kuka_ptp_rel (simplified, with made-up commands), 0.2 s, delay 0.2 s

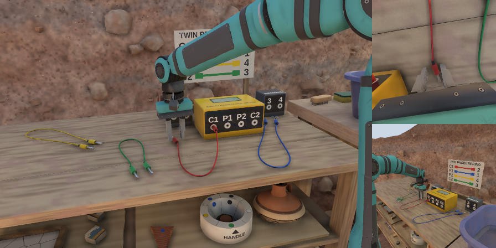R joints -45 3 106 0 70 23, 492 432 27, 0 0 -100, -37 93 0, 31. Camera -267 306 355, 93 11 -35, 10 -99 -5

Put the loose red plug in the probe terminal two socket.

PTP_REL {A1 -0.27, A2 -0.37, A3 0.80, A4 -0.65, A5 -1.98, A6 -1.89}
